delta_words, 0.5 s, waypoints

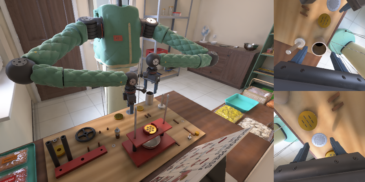R -28 532 723, 0 100 0, 27 0 -96, 68. L 104 449 832, 0 100 0, -71 0 70, 75. Base. Camera 571, 1 49 87, 100 -3 0

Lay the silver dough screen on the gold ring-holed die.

R left 1 down 21 L left 1 B500500500
